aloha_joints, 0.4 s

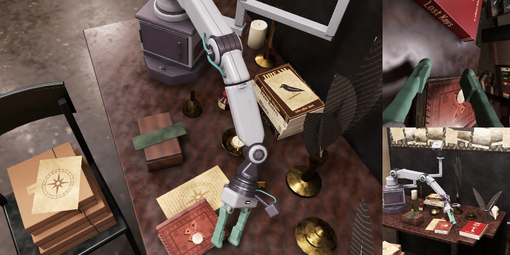R joints -49 87 47 -82 33 -123, 519 422 48, 76 6 -64, 57 -53 62, 44. Camera 776 460 836, -52 -27 -81, -46 89 0
[-0.858, 1.527, 0.817, -1.424, 0.570, -2.139, 0.44]

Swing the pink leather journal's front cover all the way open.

[-0.853, 1.409, 0.977, -1.492, 0.563, -2.063, 0.44]
